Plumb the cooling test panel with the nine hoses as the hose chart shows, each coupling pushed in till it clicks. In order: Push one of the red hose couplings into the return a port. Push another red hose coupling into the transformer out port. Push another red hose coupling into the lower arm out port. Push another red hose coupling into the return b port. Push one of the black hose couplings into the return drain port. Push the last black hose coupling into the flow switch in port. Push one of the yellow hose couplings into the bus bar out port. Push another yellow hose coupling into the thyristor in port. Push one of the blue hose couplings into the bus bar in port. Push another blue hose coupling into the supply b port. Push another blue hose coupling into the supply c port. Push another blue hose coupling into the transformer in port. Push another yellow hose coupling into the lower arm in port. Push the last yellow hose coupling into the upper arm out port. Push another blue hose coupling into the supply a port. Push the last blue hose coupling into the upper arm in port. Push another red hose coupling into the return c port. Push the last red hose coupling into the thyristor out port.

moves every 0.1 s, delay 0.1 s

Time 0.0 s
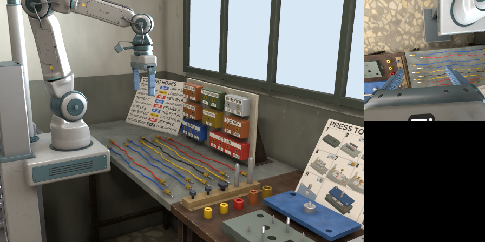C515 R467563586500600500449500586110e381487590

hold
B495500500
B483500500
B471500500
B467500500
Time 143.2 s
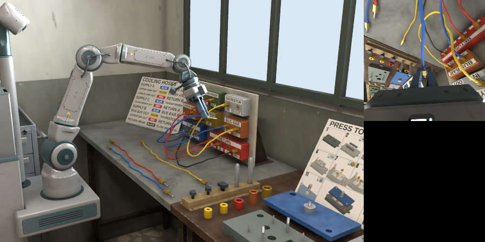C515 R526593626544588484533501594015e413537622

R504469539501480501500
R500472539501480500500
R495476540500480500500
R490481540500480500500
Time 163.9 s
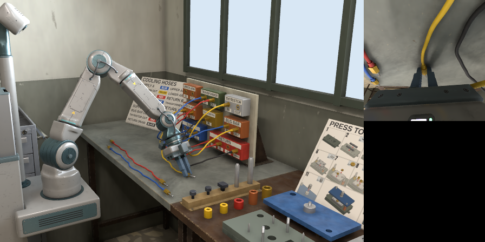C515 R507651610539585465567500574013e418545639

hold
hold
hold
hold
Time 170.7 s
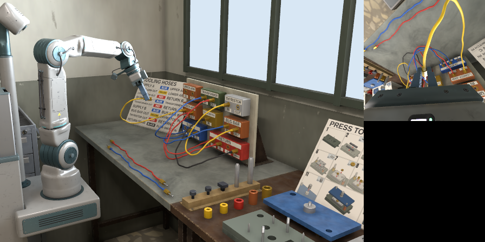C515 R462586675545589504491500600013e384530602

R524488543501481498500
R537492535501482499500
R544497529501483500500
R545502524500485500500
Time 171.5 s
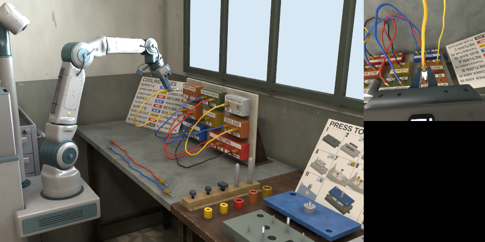C515 R488583702541588524450500586013e401535626

R524518513
R515512508
R505504503
hold
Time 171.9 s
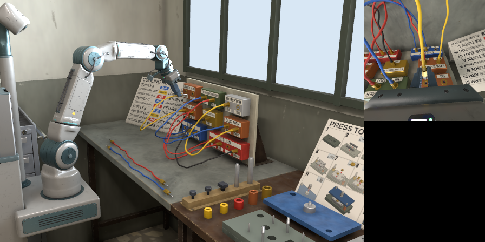C515 R497590708541588525448500586013e408539634

hold
hold
hold
hold
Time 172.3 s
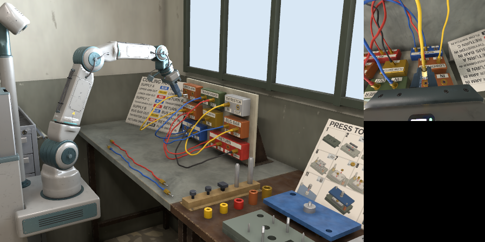C515 R497589708541588525448500586013e408539634

hold
hold
hold
hold
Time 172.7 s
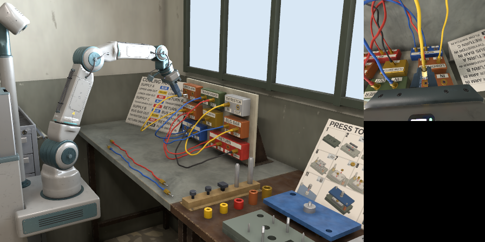C515 R497589708541588525448500586013e408539634

hold
R506499503
R512498507
R515499509
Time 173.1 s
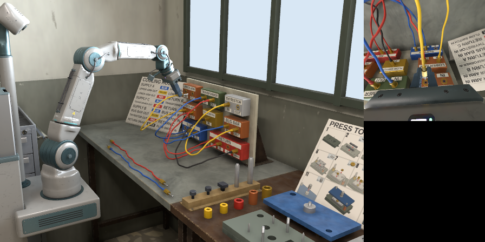C515 R498589709541588525449500586013e409539634

R514500508
R513500507
R513500508
R515500509
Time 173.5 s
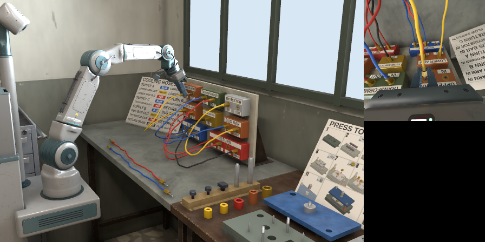C515 R504589712541588525448500586013e414543639

R516500510
R517500510
R516500510
R513500508
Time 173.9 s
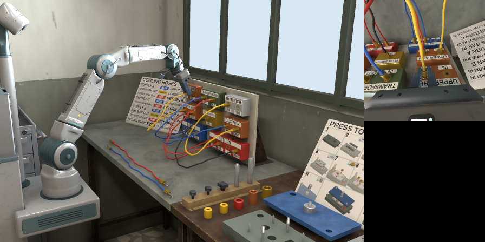C515 R509589715540588524449500586013e420548643

hold
R503500503
R499500500
R498500499
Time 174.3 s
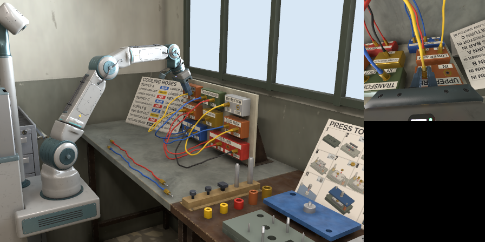C515 R510589715540588524449500586013e421549644

R498499499
hold
hold
hold
R498499499500500500515
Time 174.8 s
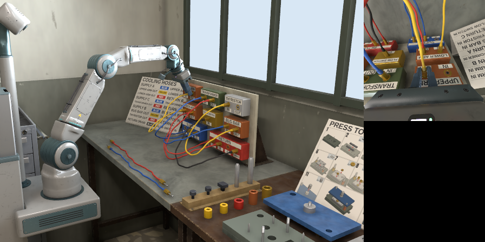C515 R510589715541588525449500586013e420547643

R498499499500500500513
hold
hold
R495495497
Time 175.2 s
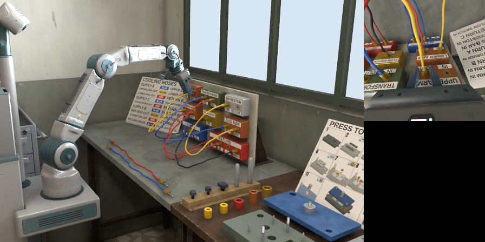C515 R509589715541588525448500586026e419547643

R486485491
R478479488500497500500
R475480490500493500500
R478488497500488500505
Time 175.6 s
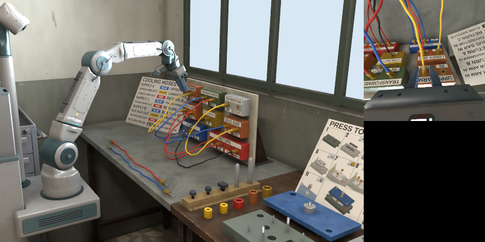C515 R503583712540588526446500584026e415544639

R483496505500483500500
R488503509500481500500
R492506511500480500500
R490509510501480500500
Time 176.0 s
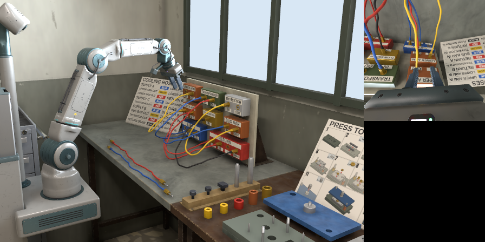C515 R496582714534587535428500569031e412540634

R486512508501481500500
R480514504501481500503
R476515500501481500500
R472518497501480500496
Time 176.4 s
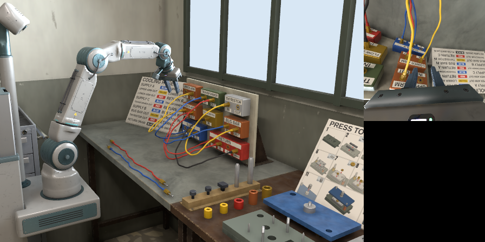C515 R490587717523587544411500546034e413540631

R467519494501480500500
R462521492501481500500
R459523489500481500500
R456525487500480500500
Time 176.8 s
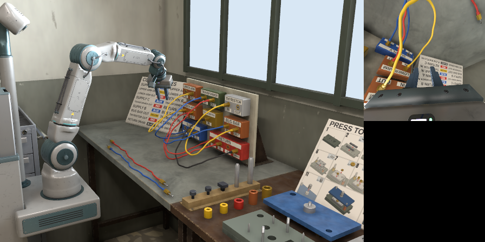C515 R476595714510586550402500520030e408536624

R453526485500480500500
R452526484501481500500
R451526483501481501500
R452526483500480501500
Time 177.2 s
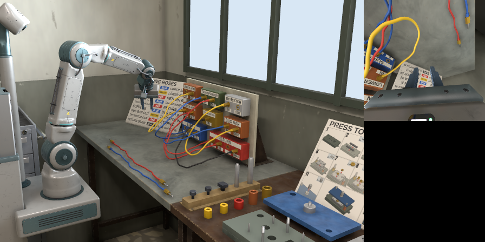C515 R456606708497586551400501493030e400533617

R452526483500480501500
R453526484500480500500
R455525485501480500500
R458524487501480501500
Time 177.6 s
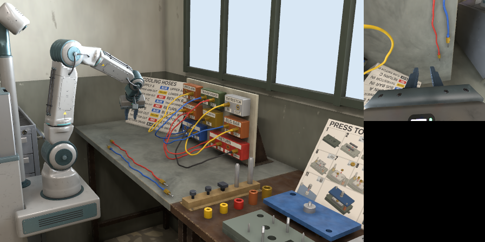C515 R437617701482586549406501465030e394531613

R461523488500481501500
R465525490500483501500
R468529492500485500500
R473534494500490500500
